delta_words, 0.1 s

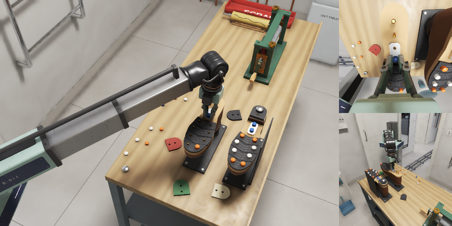R 131 1015 885, 0 100 0, 90 0 -43, 14. Base. Camera 1210, -1 75 66, 100 1 0

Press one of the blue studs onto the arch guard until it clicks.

R tipaway 0 open 15 B500500500
